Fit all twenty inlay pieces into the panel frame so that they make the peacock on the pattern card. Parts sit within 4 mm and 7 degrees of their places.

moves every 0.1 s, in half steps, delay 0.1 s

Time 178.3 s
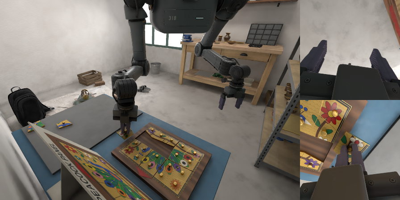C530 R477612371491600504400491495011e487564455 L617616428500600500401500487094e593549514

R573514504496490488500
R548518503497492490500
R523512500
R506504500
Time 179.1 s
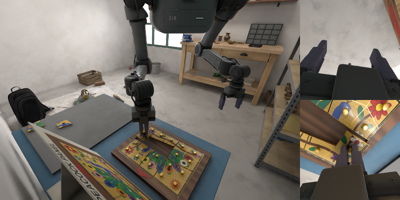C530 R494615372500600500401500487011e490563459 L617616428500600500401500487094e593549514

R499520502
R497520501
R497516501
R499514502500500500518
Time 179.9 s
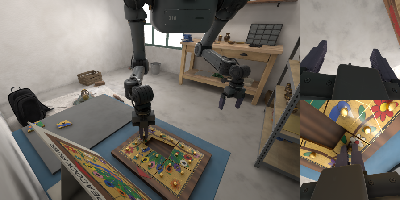C530 R494621372500600499401500487013e486563460 L617616428500600500401500487094e593549514

hold
hold
hold
R495476502
R484454503e544496502
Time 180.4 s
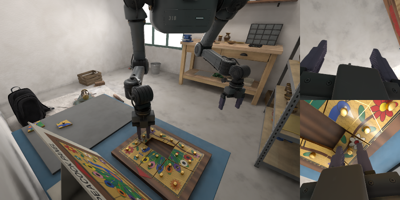C530 R494620372500600499401500487029e486563460 L617617428500600500401500487094e593549514

R454454509500502500500
R422466516500506500500
R402482523502508501500e516496514
R397492524502508501500e494498515
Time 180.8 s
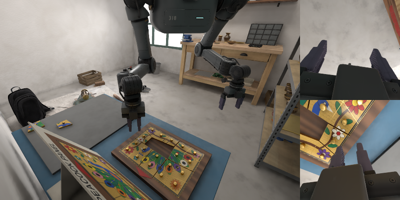C530 R481611375501600499401501490029e496562461 L617616428500600500401500487094e593549514

R395498523500508500500e493500508
R397500519499508502500e493502497
R397500519499508502500e493504485
R396498521499508502500e495504474
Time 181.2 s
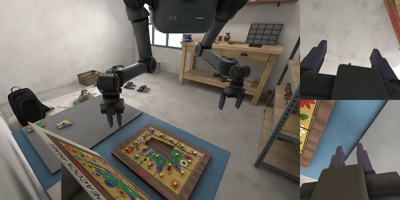C530 R458611380501600499400501496029e496562462 L617616428500600500401500487094e593549514

R396500521501508503500
R397500519501508503500
R395500518500510500500
R394500520500510500500
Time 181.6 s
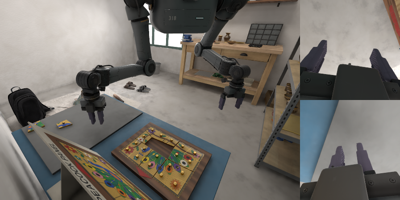C530 R435611385500600500400500502029e494563454 L617616428500600500401500487094e593549514

R396498521501508503500
R396498521501508503500
R396500521499508502500
R399500520500508500500
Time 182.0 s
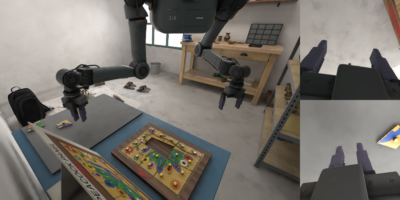C530 R412611390500600500400500509029e485564445 L617616428500600500401500487094e593549514

R403500519500508500500
R408500519499508502500
R431504515501508503500
R453506510502506501500
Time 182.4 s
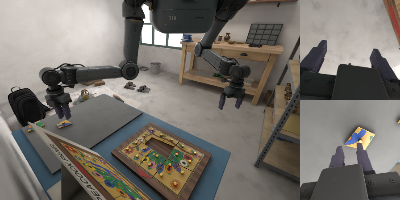C530 R391611395500600500401501515029e471562439 L616616428500600500401500487094e593549514

R479506505
R494502500
hold
hold
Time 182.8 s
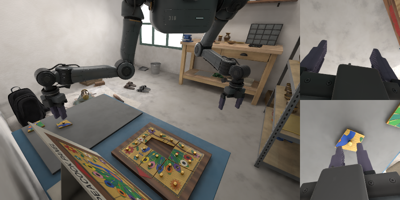C530 R387612396501600500401500517029e465561439 L617616428500600500401500487094e593549514

R502512501
R502526501
R502534501
R500534500
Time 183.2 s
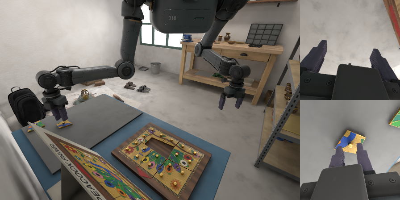C530 R387616396500600500401500517029e465562439 L617616428500600500401500487094e593549514

R500528500499500502500
R500520500
R500510500
hold
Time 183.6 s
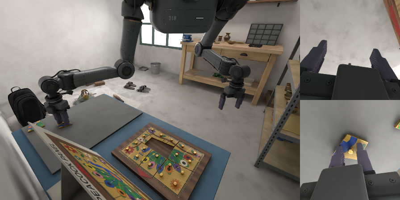C530 R387622396500600500401500517029e465562441 L617616428500600500401500487094e593549514

hold
R500500500500500500471
hold
hold
hold
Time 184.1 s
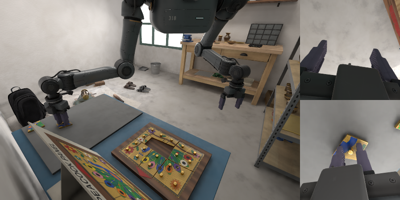C530 R387622396500600500401500517020e465562441 L617616428500600500401500487094e593549514

hold
hold
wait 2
R505476498
R517454496
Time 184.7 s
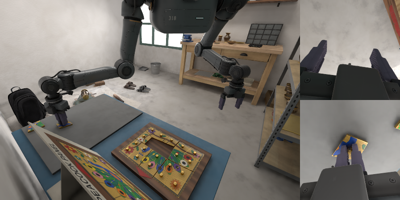C530 R387621396500600500401500517011e465562441 L617616428500600500401500487094e593549514

R550454487
R582466479
R601482476
R603494474501498498500
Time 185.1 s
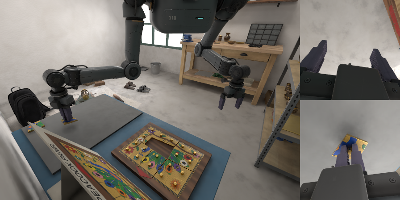C530 R400612392499600500401499517011e473563442 L617616428500600500401500487094e593549514

R602498472
R600500471498498499500
R602502472
R603502474500498500500
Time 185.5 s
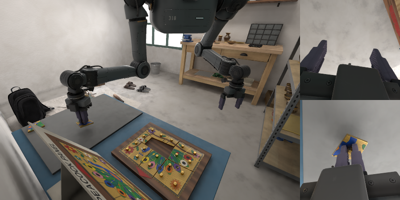C530 R423611386499600500401499515011e486564448 L617616428500600500401500487094e593549514

R602500474
R600500471501498498500
R602500472
R602500472
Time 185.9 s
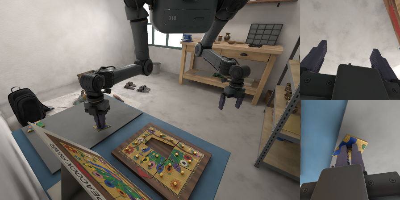C530 R446612380499600500401499514011e490563457 L617617428500600500401500487094e593549514

R602500472498498499500
R600500471
R600500471501498498500
R602500472501498498500
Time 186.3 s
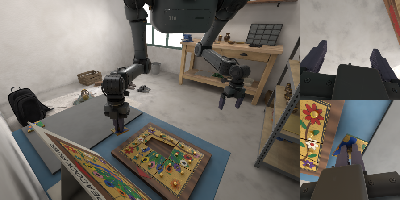C530 R469612373499600500401499513011e488563462 L617616428500600500401500487094e593549514

R603500470500498500500
R600500471500498500500
R596504472
R589508473498498499500
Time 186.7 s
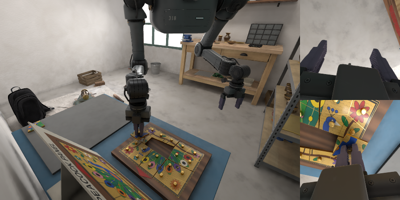C530 R492612367499600500401499512011e484564457 L617616428500600500401500487094e593549514

R566514482
R543516488501498498500
R519512494
R507504498
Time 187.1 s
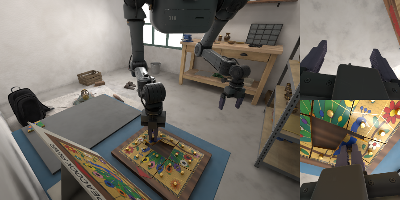C530 R505615363500600500401500510011e484564451 L617616428500600500401500487094e593549514

R500500500
hold
hold
R500508500
R497516501
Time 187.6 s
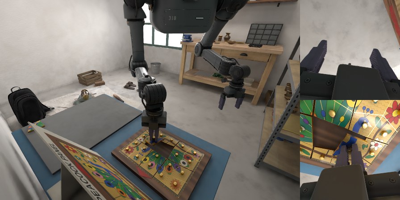C530 R506615363500600500401500510011e484564451 L617616428500600500401500487094e593549514

R497520501
R499520502
R499516502
R497514503500500500518
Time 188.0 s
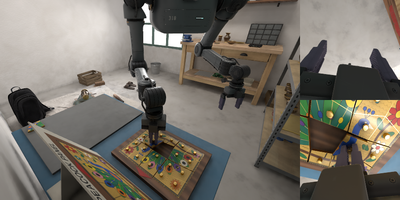C530 R505619363500600500401500510011e483564451 L617616428500600500401500487094e593549514

hold
hold
hold
hold
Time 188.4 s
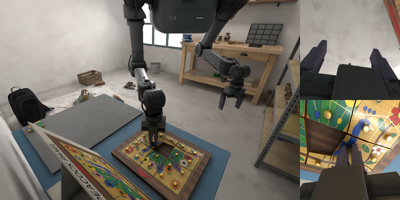C530 R505621364500600500401500510011e483564451 L617616428500600500401500487094e593549514

hold
hold
hold
R496478500
R484456503
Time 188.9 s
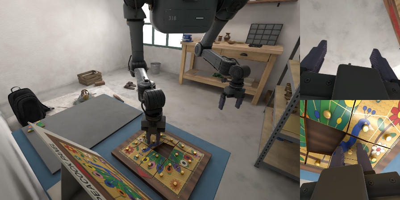C530 R505621364500600500401500510029e483564451 L617616428500600500401500487094e593549514

R452454508
R420464515500504500500e512498524
R401480519500506500500e514498525
R399494518500506500500e510498519
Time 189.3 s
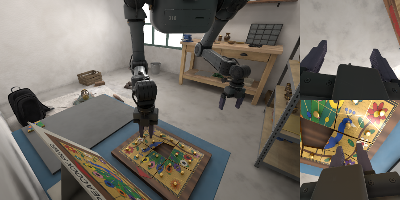C530 R495612365500600500401500511029e485564455 L617616428500600500401500487094e593549514

R399498518501506503500e508498512
R398500517501506503500e507500503
R398500515500506500500e508500496
R398500517500506500500
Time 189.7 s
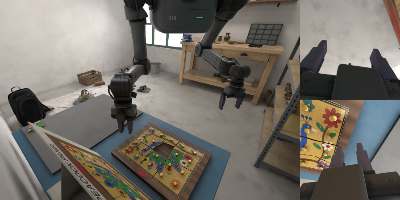C530 R472611370500600500401500516029e488563458 L617617428500600500401500487094e593549514

R398500517499506502500
R398500517499506502500
R396498515499506502500
R396500515502506501500
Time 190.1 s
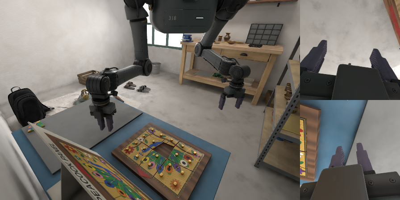C530 R449611374500600500402500520029e489564454 L617616428500600500401500487094e593549514

R398500517502506501500
R398498517499506502500
R398498517499506502500
R398500517499506502500
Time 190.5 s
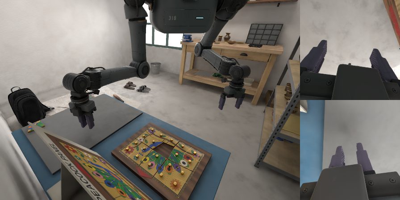C530 R426611378500600500403500525029e484564447 L617616428500600500401500487094e593549514

R398500517499506502500
R398498517500506500500
R398498515500506500500
R398498515501506503500
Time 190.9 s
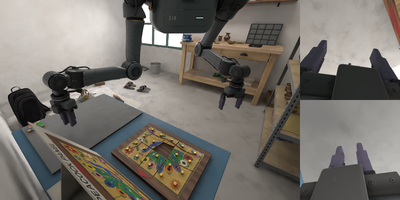C530 R403611382501600500404501529029e473563439 L617616428500600500401500487094e593549514

R398500517501506503500
R397500519500506500500
R398498517500504500500
R398498517499506502500
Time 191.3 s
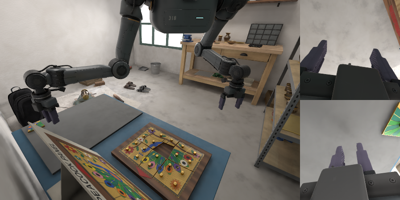C530 R380611387501600500406501534029e457558434 L617616428500600500401500487094e593549514

R402498517499506502500
R411500516499506502500
R432504511
R455508507500504500500
